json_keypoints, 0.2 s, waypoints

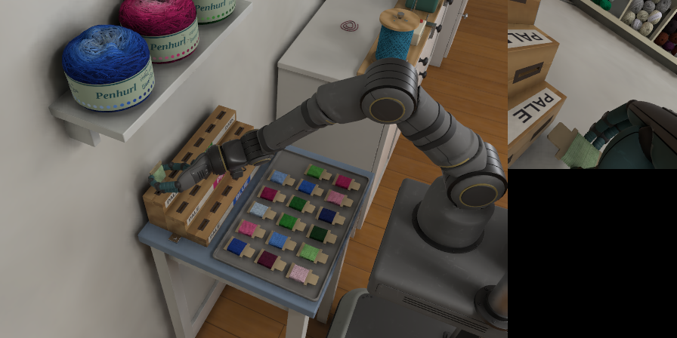R 653 186 155, 97 1 -24, -1 100 1, 29, tips 13 19 104, 17 61 105, 3 61 105. Base. Camera 184 726 922, 28 -61 -74, -91 -42 0
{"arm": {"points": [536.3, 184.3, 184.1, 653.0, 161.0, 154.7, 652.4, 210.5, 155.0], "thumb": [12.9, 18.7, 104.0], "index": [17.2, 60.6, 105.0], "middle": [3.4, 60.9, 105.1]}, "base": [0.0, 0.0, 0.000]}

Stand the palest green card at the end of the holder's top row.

{"arm": {"points": [538.9, 184.4, 173.3, 656.9, 167.8, 151.0, 656.8, 202.4, 151.3], "thumb": [13.9, 34.0, 100.2], "index": [17.7, 51.6, 103.0], "middle": [3.6, 55.1, 102.9]}, "base": [0.0, -0.1, 0.000]}
